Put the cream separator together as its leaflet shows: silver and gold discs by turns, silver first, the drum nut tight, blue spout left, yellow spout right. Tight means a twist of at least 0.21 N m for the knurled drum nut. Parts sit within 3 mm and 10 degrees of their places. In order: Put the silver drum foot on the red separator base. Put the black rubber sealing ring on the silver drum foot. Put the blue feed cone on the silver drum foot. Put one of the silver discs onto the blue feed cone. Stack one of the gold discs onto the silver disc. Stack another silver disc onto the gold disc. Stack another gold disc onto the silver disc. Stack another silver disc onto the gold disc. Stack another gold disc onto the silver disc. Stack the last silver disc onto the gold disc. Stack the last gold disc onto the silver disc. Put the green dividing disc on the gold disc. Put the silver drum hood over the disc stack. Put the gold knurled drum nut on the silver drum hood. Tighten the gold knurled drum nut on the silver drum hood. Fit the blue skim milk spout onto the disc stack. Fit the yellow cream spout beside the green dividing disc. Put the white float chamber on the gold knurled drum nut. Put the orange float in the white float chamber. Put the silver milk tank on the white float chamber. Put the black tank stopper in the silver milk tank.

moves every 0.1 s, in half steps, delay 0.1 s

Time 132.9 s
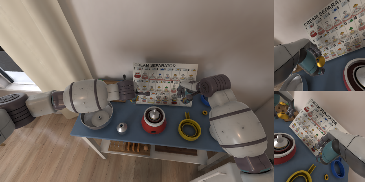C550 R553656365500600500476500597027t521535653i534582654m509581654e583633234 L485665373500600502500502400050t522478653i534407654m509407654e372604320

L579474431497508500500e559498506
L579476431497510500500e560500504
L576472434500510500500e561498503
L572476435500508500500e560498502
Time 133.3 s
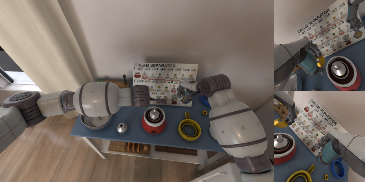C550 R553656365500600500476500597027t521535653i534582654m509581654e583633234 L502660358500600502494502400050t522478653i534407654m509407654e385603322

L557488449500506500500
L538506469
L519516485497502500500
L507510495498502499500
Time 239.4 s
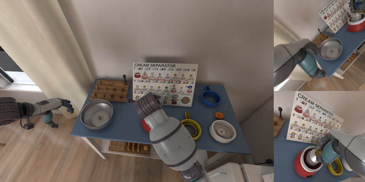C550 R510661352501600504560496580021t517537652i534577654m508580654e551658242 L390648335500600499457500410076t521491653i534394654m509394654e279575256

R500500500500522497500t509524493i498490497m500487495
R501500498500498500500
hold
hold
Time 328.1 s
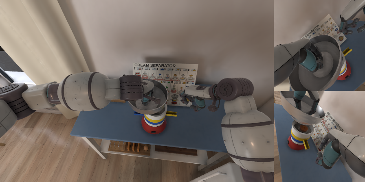C550 R555648348500600500443500582004t524541633i527576635m509554592e579639226 L503642352500600501465501406012t522458652i533426654m509425654e374595325

L549510492e547508498
L520518496e518510497
hold
hold
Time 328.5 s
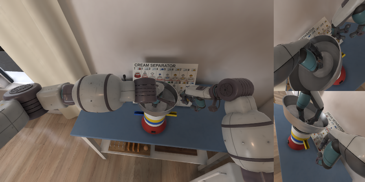C550 R555648348500600500443500582004t524541633i527576635m509554592e579639226 L512644351500600501465501406012t522458652i533426654m509425654e386596325

L500498500
hold
hold
hold
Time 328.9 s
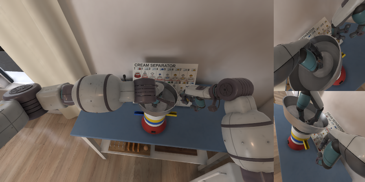C550 R555648348500600500443500582004t524541633i527576635m509554592e579639226 L512644351500600501465501406012t522458652i533426654m509425654e386596325

hold
hold
L498500496501500498500
L498502496503500497500t499480492
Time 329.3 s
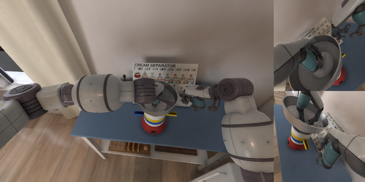C550 R555648348500600500443500582004t524541633i527576635m509554592e579639226 L512644350501600502465502406012t522458652i533426654m509425654e386597325

L498504496503500497500
L498506499
L500508500
L500510500
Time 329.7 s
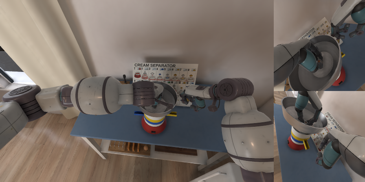C550 R555648348500600500443500582004t524541633i527576635m509554592e579639226 L512646350502600503465503407012t521458652i533426654m509425654e385598324

L500508500
L500508500
L500508500
L500508500
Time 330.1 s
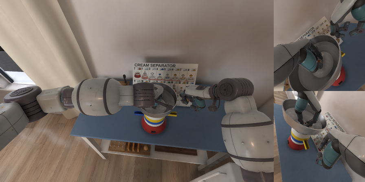C550 R555648348500600500443500582004t524541633i527576635m509554592e579639226 L512648350502600503465504406012t521458652i533427654m509425654e385599324

hold
hold
L500498500
hold
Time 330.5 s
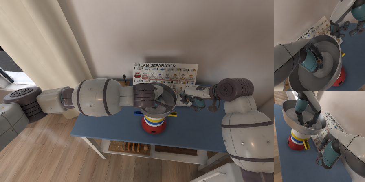C550 R555648348500600500443500582004t524541633i527576635m509554592e579639226 L512648350502600503465504407012t521458652i533427654m509425654e385599324

hold
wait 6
L499500502
L497500503
L496500505
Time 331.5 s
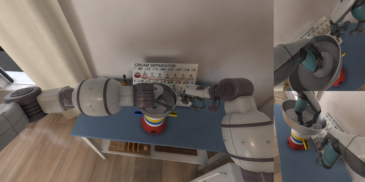C550 R555648348500600500443500582004t524541633i527576635m509554592e579639226 L512648350502600503465504407012t521458652i533427654m509426654e385599324

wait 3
Lt500489497i499505498m500505498
Lt501500500i500501500m500501500
Lt500501500i500499500m500499500
hold
Lt499500500i500499500m500499500
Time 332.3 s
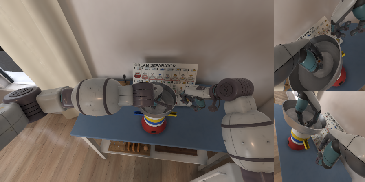C550 R555648348500600500443500582004t524541633i527576635m509554592e579639226 L511648351502600503465504407016t521461653i534425654m509424654e384599324

Lt499500500i500499500m500499500
Lt500504500i500495500m500495500
Lt500509500i500489500m500490500
hold
Li500495500m500496500
hold
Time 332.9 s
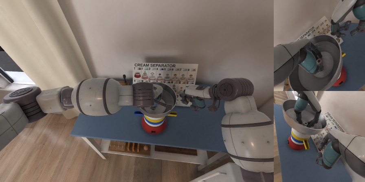C550 R555648348500600500443500582004t524541633i527576635m509554592e579639226 L511648351502600503465503406034t521469653i534414654m509414654e384599324

Li500501500
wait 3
L502498501
hold
hold
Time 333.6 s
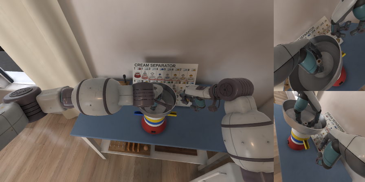C550 R555648348500600500443500582004t524541633i527576635m509554592e579639226 L511648351502600503465503407035t521470653i534415654m509414654e384599324

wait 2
L498492499
L498478499
L500454500
L502430501e505462512
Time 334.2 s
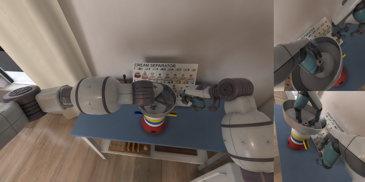C550 R555648348500600500443500582004t524541633i527576635m509554592e579639226 L511643351502600503465504407035t521470653i534415654m509414654e384597325

L502410501e507450517
L500400500e507446517
L490400505e500450516
L476404516e487450515
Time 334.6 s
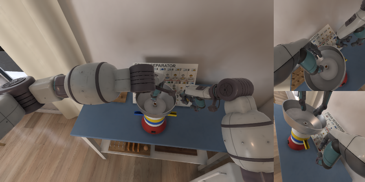C550 R555648348500600500443500582004t524541633i527576635m509554592e579639226 L511622351502600503465504407035t521470653i534415654m509414654e385586328

L457436534499498502500e468464509
L438482552499494502500e449488501
L431516570499492502500e439506494
L436530577500494500500e443510493
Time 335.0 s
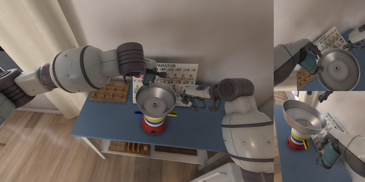C550 R555648348500600500443500582004t524541633i527576635m509554592e579639226 L501615359501600503467503406035t521470653i534415654m509414654e379582329

L442530582500494500500e451508492
L446530586e458508493
L448528587500496500500e464506493
L451526587500496500500e471504493
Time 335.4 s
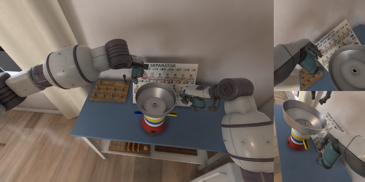C550 R555648348500600500443500582004t524541633i527576635m509554592e579639226 L487623379501600502471502404035t521470653i534415654m509414654e366584327

L451524590500496500500e478502494
L454526590500496500500e486504495
L455524591501494498500e490504496
L458522594503494500500e497500500
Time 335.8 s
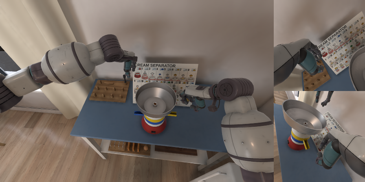C550 R555648348500600500443500582004t524541633i527576635m509554592e579639226 L476628399501600501474501403035t521470653i534415654m509414654e363585326

L460522595503494500500e506500502
L463522595501494498500e513498503
L464520596501494498500
L468522597502494501500
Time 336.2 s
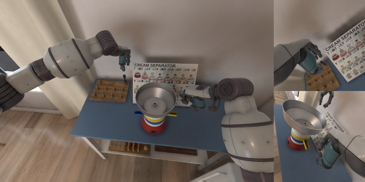C550 R555648348500600500443500582004t524541633i527576635m509554592e579639226 L467633419501600501478501402035t521470653i534415654m509414654e366584327

L474536591
L477552581503496500500
L482574564503496500500e541520499
L490588542e535528496
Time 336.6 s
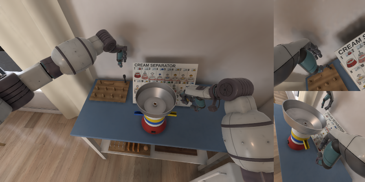C550 R555648348500600500443500582004t524541633i527576635m509554592e579639226 L462644436500600500481500402035t521470653i534415654m509414654e376586328

L494594522e529538491
L500600506e523546488
L502580501e518536489
L503560497
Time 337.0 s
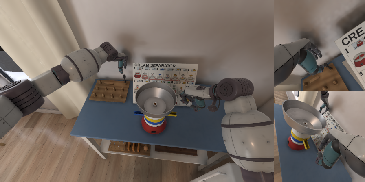C550 R555648348500600500443500582004t524541633i527576635m509554592e579639226 L461663439500600501481501402035t521470653i534415654m509414654e382594326

L501532498
L501516498
hold
hold
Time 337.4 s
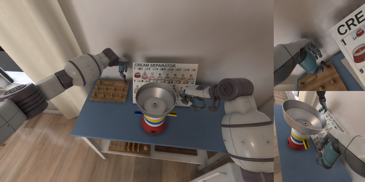C550 R555648348500600500443500582004t524541633i527576635m509554592e579639226 L461667439500600502481502402035t521470653i534415654m509414654e383596325

hold
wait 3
L502508501
L500518503
L500530503
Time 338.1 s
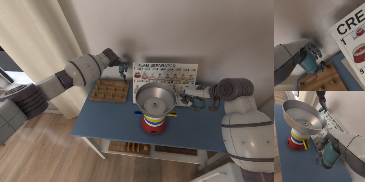C550 R555648348500600500443500582004t524541633i527576635m509554592e579639226 L461669440500600502482502402035t521470653i534415654m509414654e384597325

L503532503
L503530500
L501524498
L497514500
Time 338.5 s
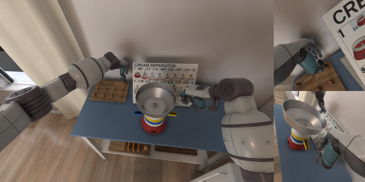C550 R555648348500600500443500582004t524541633i527576635m509554592e579639226 L461676440500600501481501402035t521470653i534415654m509414654e387599324

hold
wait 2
Li500501500m500501500
Lt501497500i500505500m500504500
hold
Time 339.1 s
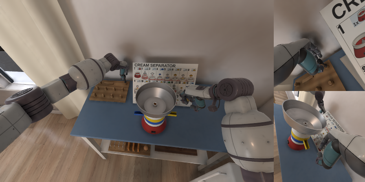C550 R555648348500600500443500582004t524541633i527576635m509554592e579639226 L461676440500600502482502402034t521470653i534416654m509415654e387600324

Li500505500m500504500
Lt500498501i500505500m500504500
Lt500498501i500505500m500504501
Lt500497500i500505500m500504500
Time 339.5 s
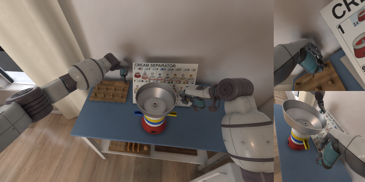C550 R555648348500600500443500582004t524541633i527576635m509554592e579639226 L461676440500600502482502402025t522466653i534423655m509421654e387600324

Lt500495500i500505500m500505500
Lt500495500i500505500m500505500
Lt500496500i500505500m500505500
Lt499500500i500506500m500505500
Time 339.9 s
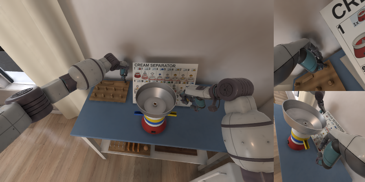C550 R555648348500600500443500582004t524541633i527576635m509554592e579639226 L461676440500600502482502402015t522462653i534428655m509426655e387600324

Lt500496499i499502499m500501499
Lt501490497i499502498m500502498
Lt502485496i499502498m500503498
Lt501488497i499504498
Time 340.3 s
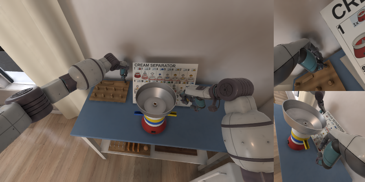C550 R555648348500600500443500582004t524541633i527576635m509554592e579639226 L461676440500600502482502402013t522461653i534429654m509427654e387600324

Li499506498m500506497
hold
hold
L500484500
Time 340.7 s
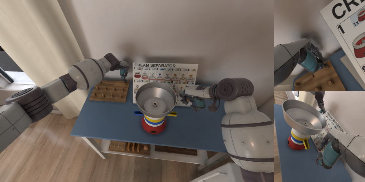C550 R555648348500600500443500582004t524541633i527576635m509554592e579639226 L461676440500600502482502402012t522460653i534430654m509427654e387600324

L502462501
L500434500e478468513
L501416498e474460515
L500400500e474456515
